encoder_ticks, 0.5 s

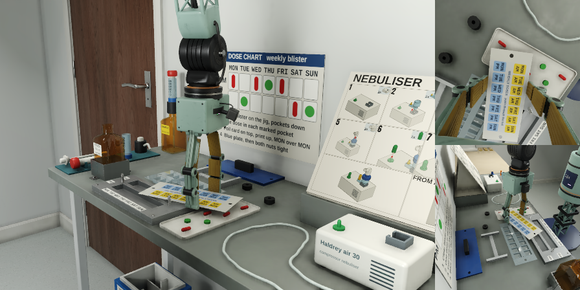R joints -20 51 115 1 14 89, 679 241 40, 0 1 -100, -94 -34 0, 99. Torso joints 219. Camera 49 -508 408, 65 72 -24, 74 -67 0
1818,2626,3357,2059,2206,3063,99,219

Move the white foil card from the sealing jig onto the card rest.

1815,2616,3346,2052,2217,2975,98,219
